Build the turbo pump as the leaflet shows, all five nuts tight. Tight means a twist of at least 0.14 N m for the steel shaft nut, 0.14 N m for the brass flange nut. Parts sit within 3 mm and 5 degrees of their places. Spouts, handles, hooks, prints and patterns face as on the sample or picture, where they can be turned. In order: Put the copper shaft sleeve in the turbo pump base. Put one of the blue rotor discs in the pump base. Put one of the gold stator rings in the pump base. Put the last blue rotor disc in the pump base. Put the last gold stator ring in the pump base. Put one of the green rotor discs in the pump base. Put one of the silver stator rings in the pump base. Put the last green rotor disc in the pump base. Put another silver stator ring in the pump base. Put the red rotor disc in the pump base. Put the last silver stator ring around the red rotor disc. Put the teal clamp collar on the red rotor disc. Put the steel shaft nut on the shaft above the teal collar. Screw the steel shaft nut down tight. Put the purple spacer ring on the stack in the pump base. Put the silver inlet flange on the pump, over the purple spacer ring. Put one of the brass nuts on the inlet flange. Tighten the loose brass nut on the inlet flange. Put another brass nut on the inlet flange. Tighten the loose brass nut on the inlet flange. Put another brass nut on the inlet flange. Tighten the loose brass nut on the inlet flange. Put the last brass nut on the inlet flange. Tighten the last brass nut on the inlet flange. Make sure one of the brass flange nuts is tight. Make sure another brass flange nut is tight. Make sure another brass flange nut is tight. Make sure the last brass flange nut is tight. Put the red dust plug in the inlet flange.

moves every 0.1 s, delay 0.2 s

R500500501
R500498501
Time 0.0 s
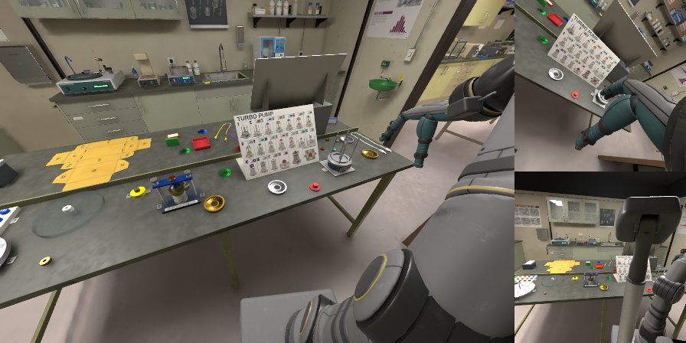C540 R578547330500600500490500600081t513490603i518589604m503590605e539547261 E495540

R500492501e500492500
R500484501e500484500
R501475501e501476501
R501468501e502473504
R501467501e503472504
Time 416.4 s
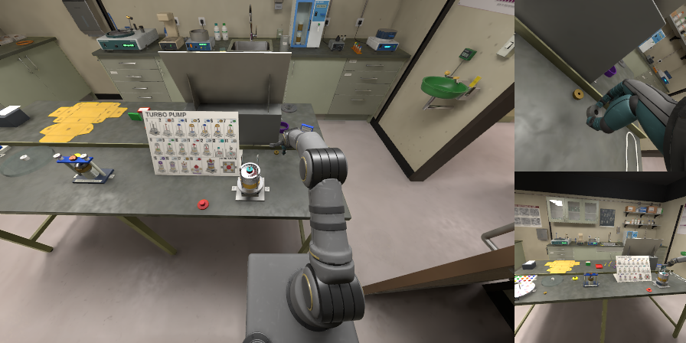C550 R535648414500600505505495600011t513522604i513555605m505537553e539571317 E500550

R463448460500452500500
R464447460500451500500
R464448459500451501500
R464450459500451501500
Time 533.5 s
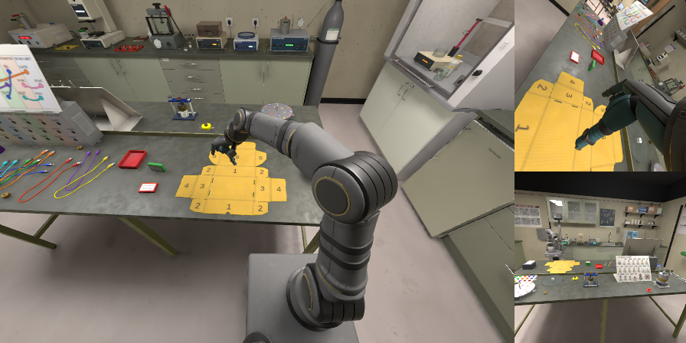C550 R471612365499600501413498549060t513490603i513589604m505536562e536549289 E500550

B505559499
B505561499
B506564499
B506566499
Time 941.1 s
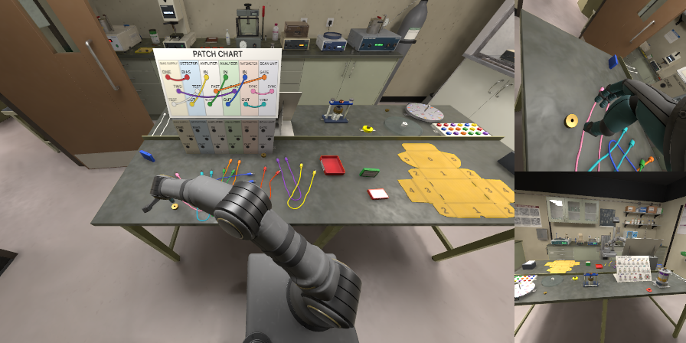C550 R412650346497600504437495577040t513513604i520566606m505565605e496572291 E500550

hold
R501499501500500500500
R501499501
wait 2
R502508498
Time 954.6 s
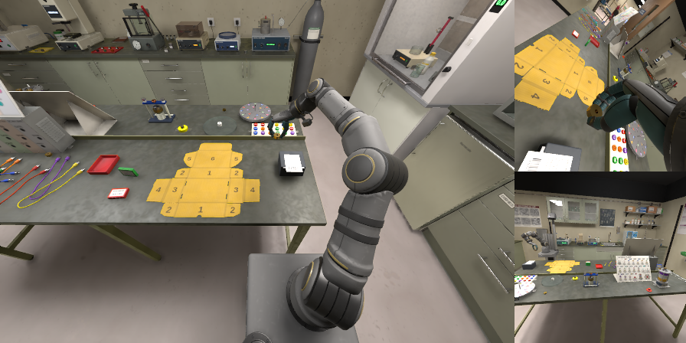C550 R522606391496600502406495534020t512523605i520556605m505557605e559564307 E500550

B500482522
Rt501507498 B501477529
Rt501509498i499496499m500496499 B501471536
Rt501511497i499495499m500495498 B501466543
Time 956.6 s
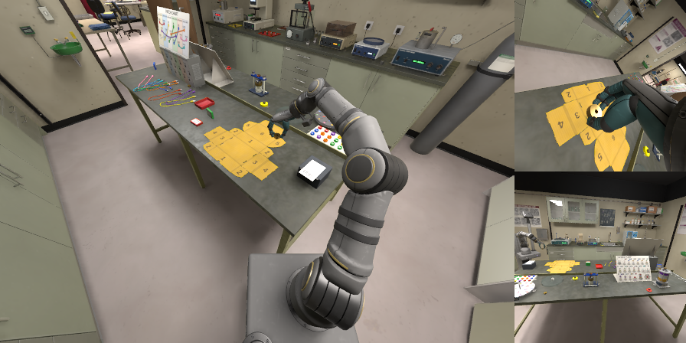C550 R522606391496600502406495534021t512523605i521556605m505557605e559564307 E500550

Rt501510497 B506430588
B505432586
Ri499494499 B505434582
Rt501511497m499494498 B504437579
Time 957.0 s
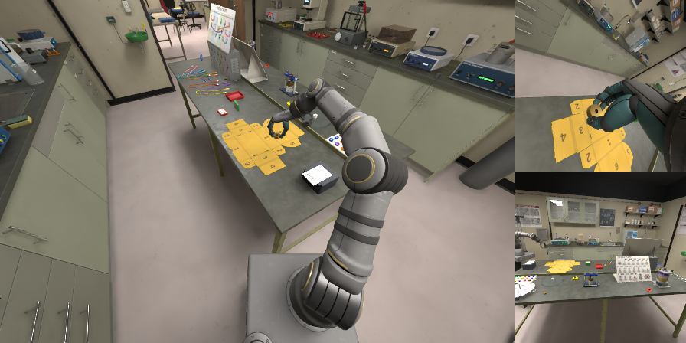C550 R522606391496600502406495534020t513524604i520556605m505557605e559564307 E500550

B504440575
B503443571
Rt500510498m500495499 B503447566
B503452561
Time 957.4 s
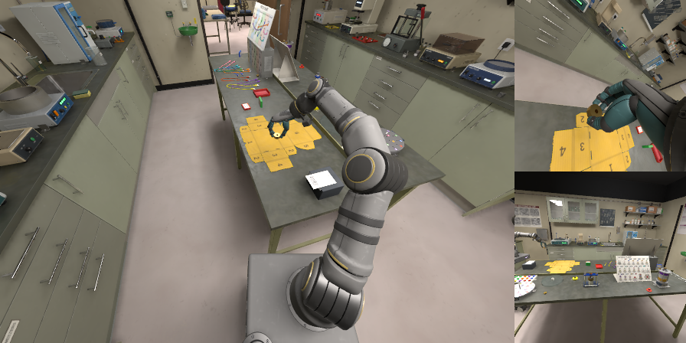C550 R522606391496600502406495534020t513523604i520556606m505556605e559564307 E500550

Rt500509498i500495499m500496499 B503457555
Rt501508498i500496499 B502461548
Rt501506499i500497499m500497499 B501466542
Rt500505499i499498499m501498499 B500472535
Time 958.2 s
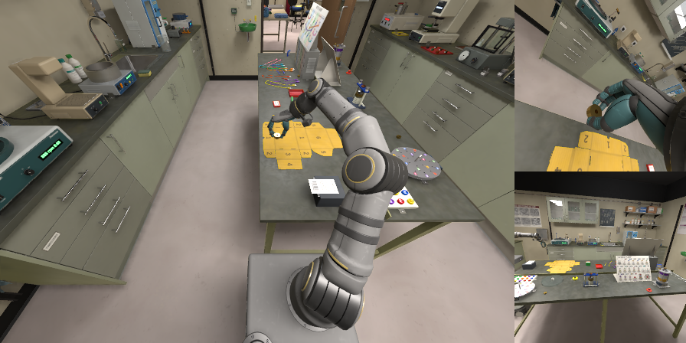C550 R522606391496600502406495534021t512522605i520556605m505557605e559564307 E500550

Rt501511497 B500496502
B500493500
Ri499496499m499495498 B500486499
Rt501509498 B500479500
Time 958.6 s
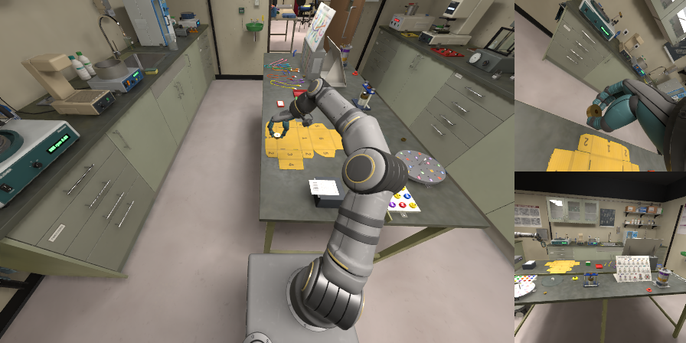C550 R522606391496600502406495534021t513523605i521556605m506557605e560564307 E500550

B500472500
Rt501510497i499495499 B500466500
B500460500
B500454500
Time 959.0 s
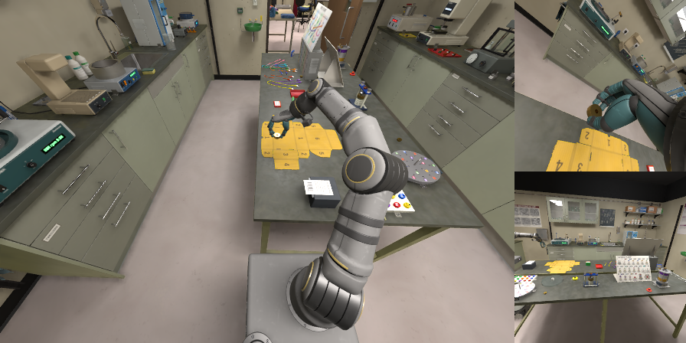C550 R522606391496600502406495534020t513523604i521556605m505556605e560564307 E500550

Ri499494499 B500448500
Rt500511497 B500443500
B500439500
B500435500
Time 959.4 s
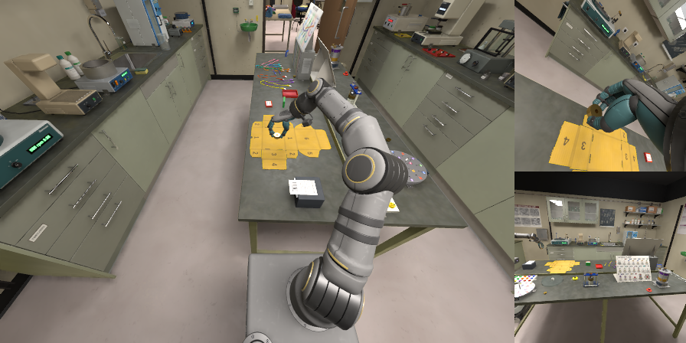C550 R522606391496600502406495534020t513523604i521556605m505556605e560564307 E500550

Rt500510498i499495499 B500431500
Rt501509498 B500428500
B500425500
Rt501508498i499496499m501496499 B500423500
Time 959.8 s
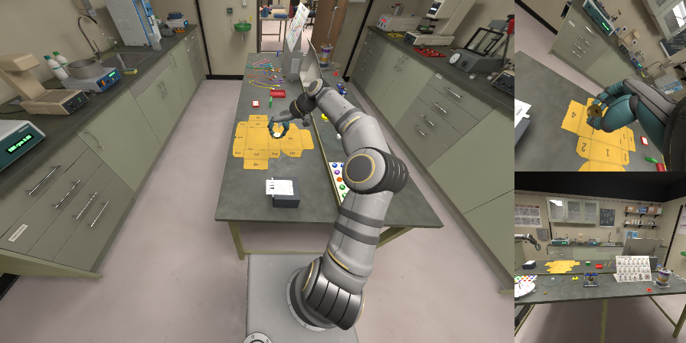C550 R522606391496600502406495534020t512523604i521556606m505556605e560564307 E500550

B500422500
Rt500507498i499497499m500497499 B500421500
B500421500
Ri500497499 B500420500
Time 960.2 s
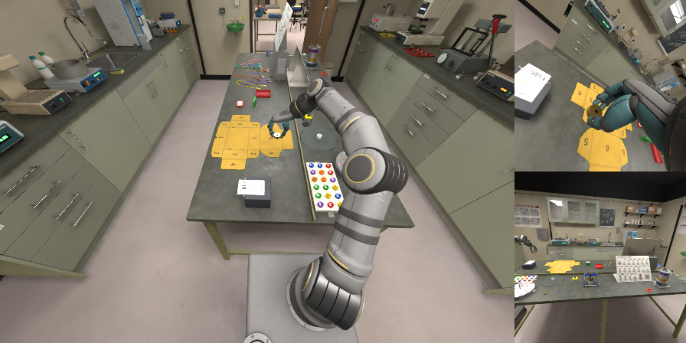C550 R522606391496600502406495534021t513523604i520556606m505557605e559564307 E500550

Rt501508498i500496499m500496499 B500421500
Rt501511497i499495498m500495498 B500423500
Ri499494498m500494498 B500426500
B500428500
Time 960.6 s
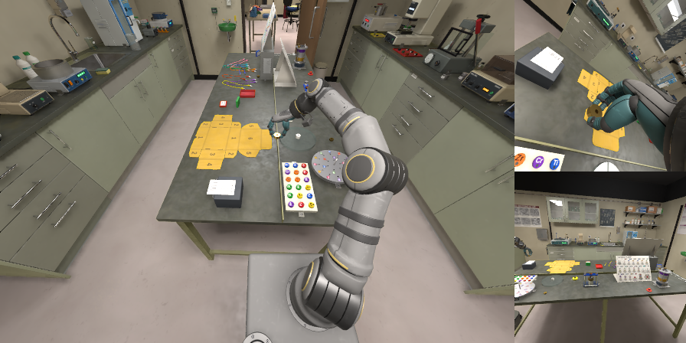C550 R522606391496600502406495534021t512523604i521556605m505557605e559564307 E500550

Rt501511497i499495499 B500431500
B500434500
B500438500
B500443500
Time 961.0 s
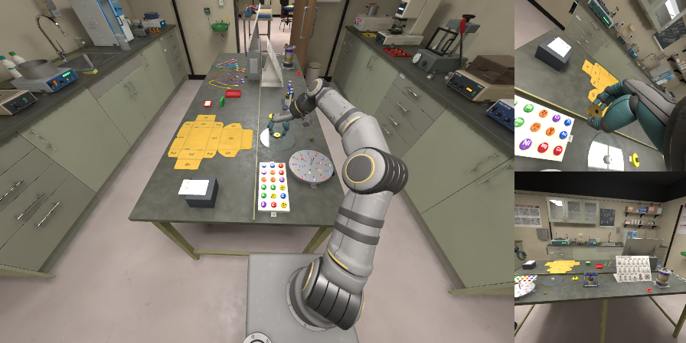C550 R522606391495600502406495534020t512523604i520556605m505556605e559564307 E500550

B500448500
B500454500
B500459500
B500466500
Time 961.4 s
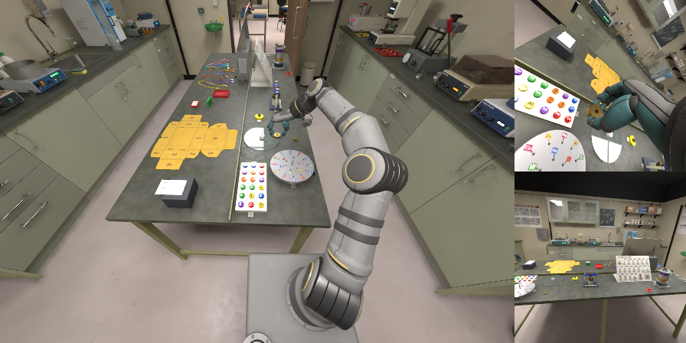C550 R522606391495600502406495534020t512523604i520556605m505556605e559564307 E500550

B500472500
B500478500
B500485500
B500492500
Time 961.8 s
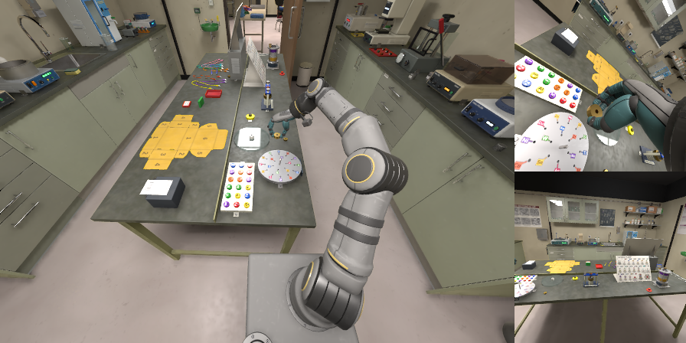C550 R522606391495600502406495534020t512523604i520556605m505556605e559564307 E500550

B500496501
B500495506
B500490513
B500484521
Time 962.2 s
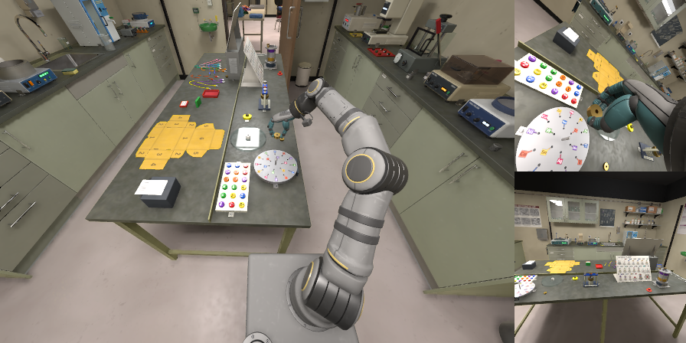C550 R522606391496600502406495534020t512523604i520556605m505556605e559564307 E500550

B501477528
B501472536
B501466543
B501461550
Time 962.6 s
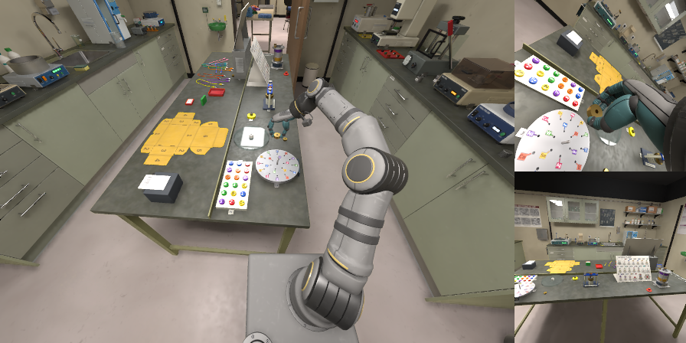C550 R522606391496600502406495534020t512523604i520556605m505556605e560564307 E500550

B502456555
B503452561
B504448567
B504444572
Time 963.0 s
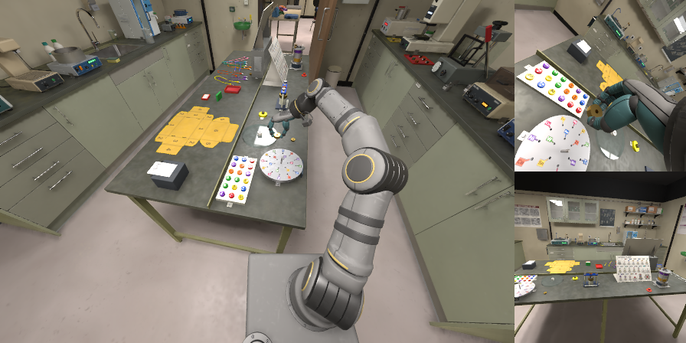C550 R522606391496600502406495534020t512523604i520556605m505556605e560564307 E500550

B504441576
B504438580
B505435584
B505432587
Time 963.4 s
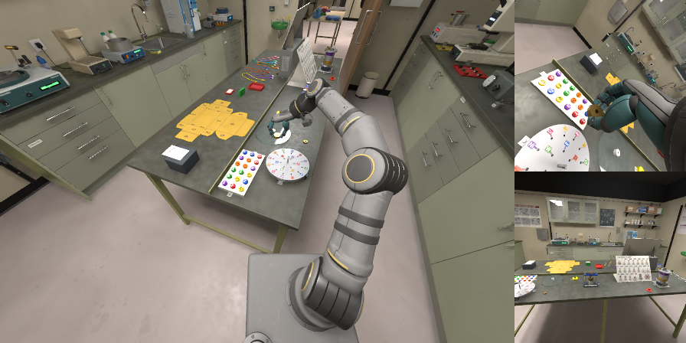C550 R522606391496600502406495534020t512523604i520556605m505556605e560564307 E500550

B506430589
B506430590
B506429591
B506429592
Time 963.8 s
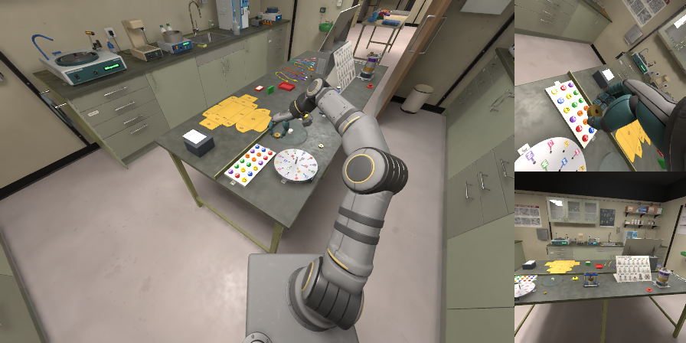C550 R522606391496600502406495534020t512523604i520556605m505556605e559564307 E500550

B506429592
B506430590
B505431588
B505432586
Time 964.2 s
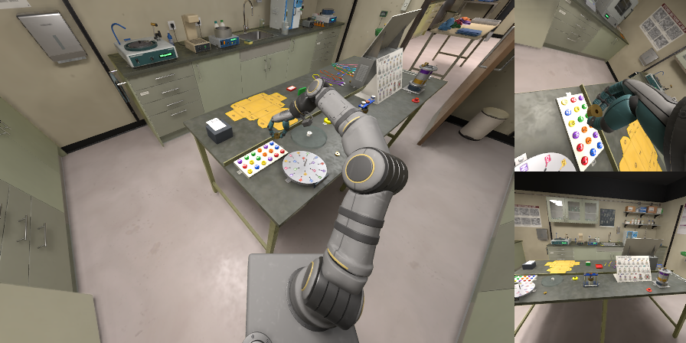C550 R522606391496600502406495534020t512523604i520556605m505556605e559564307 E500550

B505435584
B505437581
B504441577
B504444572
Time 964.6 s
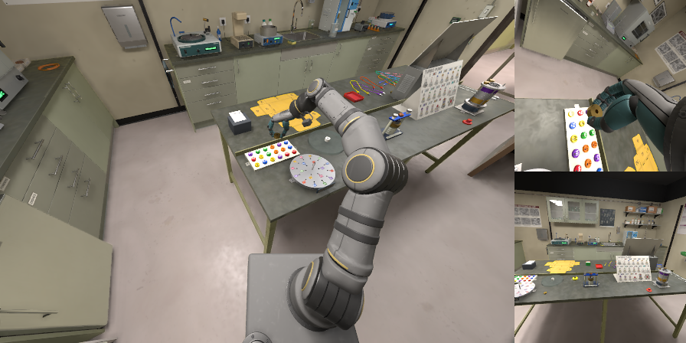C550 R522606391496600502406495534020t512523604i520556605m505556605e559564307 E500550

B503448566
B503452561
B502456556
B502461550
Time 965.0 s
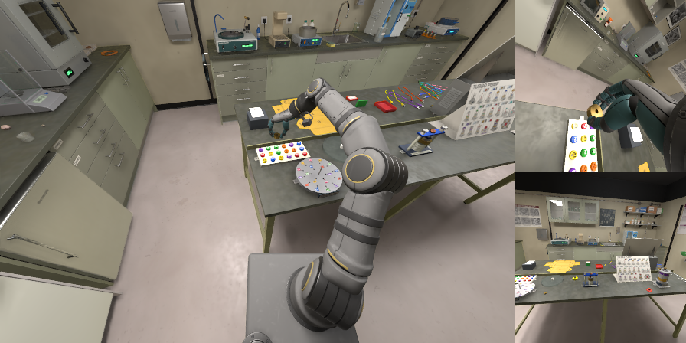C550 R522606391496600502406495534020t512523604i520556605m505556605e559564307 E500550

B501467543
B501473535
B501478528
B500483521
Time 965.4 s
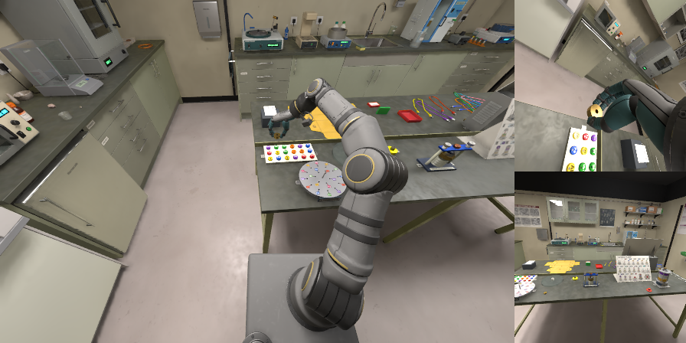C550 R522606391495600502406495534020t512523604i520556605m505556605e559564307 E500550

B500489514
hold
hold
hold
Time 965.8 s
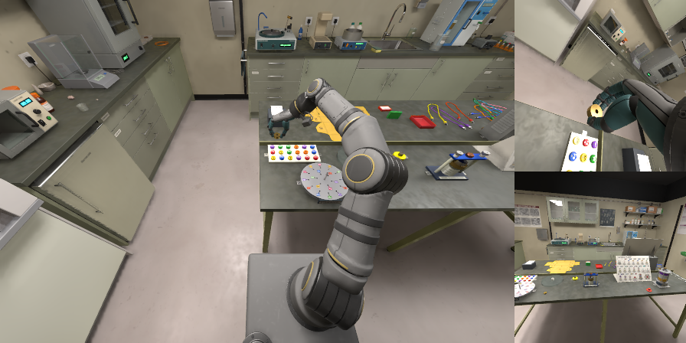C550 R522606391495600502406495534020t512523604i520556605m505556605e559564307 E500550

hold
hold
hold
B500498500
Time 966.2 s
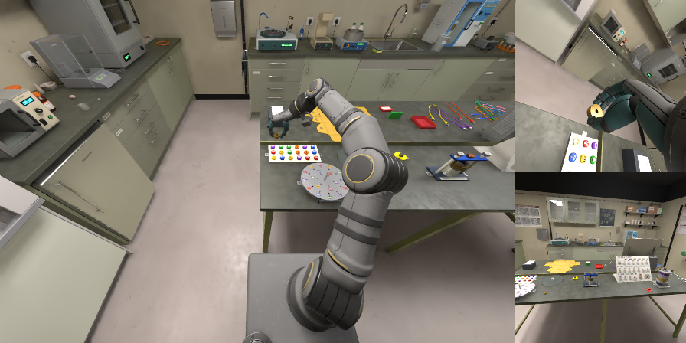C550 R522606391496600502406495534020t512523604i520556605m505556605e559564307 E500550

B500493500
B500486500
B499480500
B499474500
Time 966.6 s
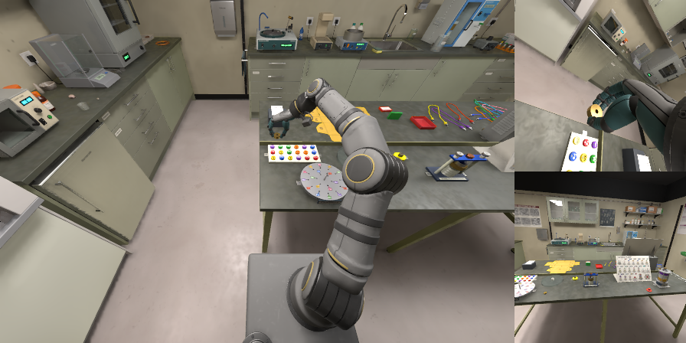C550 R522606391496600502406495534020t512523604i520556605m505556605e559564307 E500550

B499468500
B499462500
B498457500
B498453500
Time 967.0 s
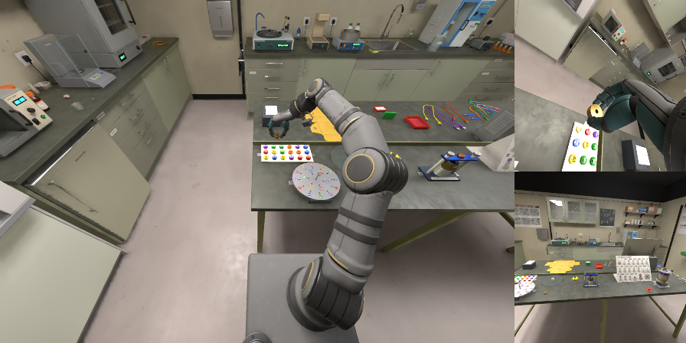C550 R522606391496600502406495534020t512523604i520556605m505556605e558564307 E500550

B498448500
B498443501
B498438501
B498435500
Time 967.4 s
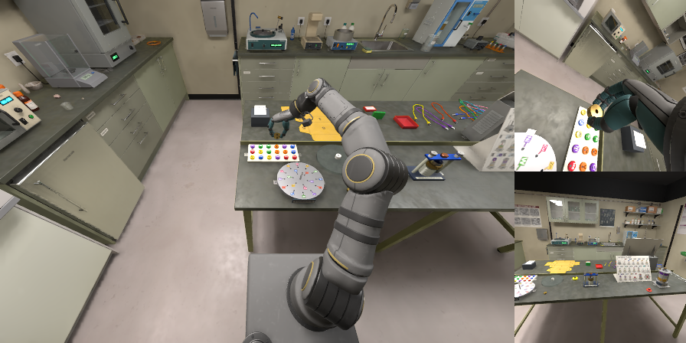C550 R522606391496600502406495534020t512523604i520556605m505556605e557564307 E500550

B498431500
Rt500511497i500495499m500494498 B498428500
B497426500
B497424500
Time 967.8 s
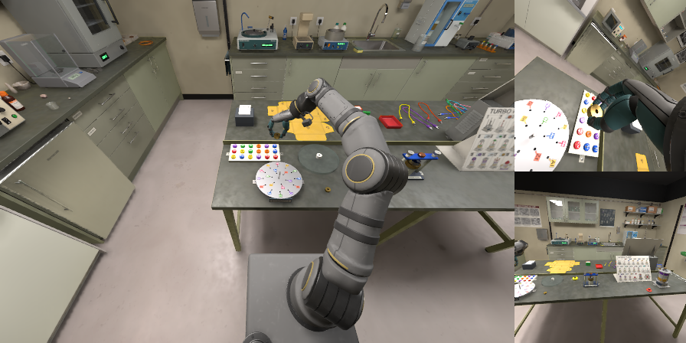C550 R522606391496600502406495534020t512523604i520556605m505556605e556564307 E500550

B497422500
B498420501
B498420500
B497420500
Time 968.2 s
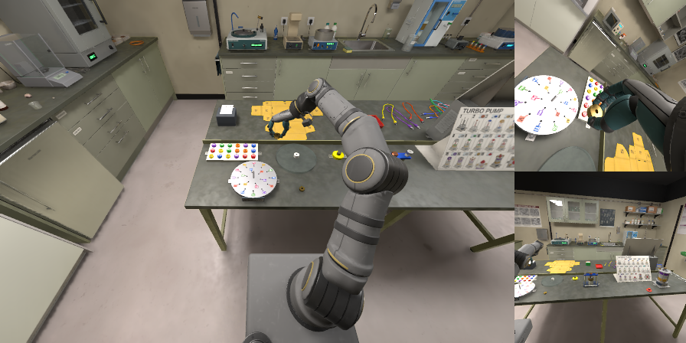C550 R522606391496600502406495534020t512523604i521556605m505556605e556564307 E500550

B497420500
B497420501
B498422501
B497424500
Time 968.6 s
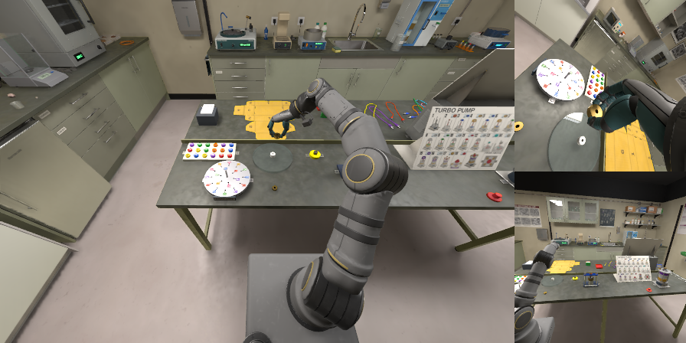C550 R522606391496600502406495534020t512523604i521556605m505556605e555564307 E500550

B497426500
B497428500
B498431500
B498434500
